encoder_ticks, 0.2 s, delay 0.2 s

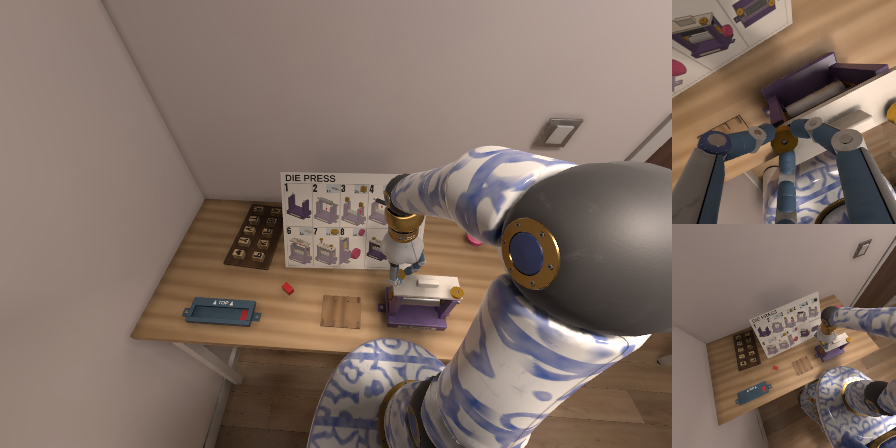R joints -9 4 2 131 -10 50 163, 361 24 167, -4 -14 -99, -83 -55 11, 22, tips 0 -18 146, 19 5 146, -15 13 146. Torso joints 583. Base. Camera 17 157 744, 65 4 -76, 7 -100 0
1948,2092,2067,3534,1938,2612,3908,22,0,-18,146,19,5,146,-15,13,146,583,0,0,2048

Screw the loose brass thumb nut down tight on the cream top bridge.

1949,2091,2067,3536,1938,2611,3908,28,0,-22,146,21,7,147,-18,14,146,583,0,0,2048
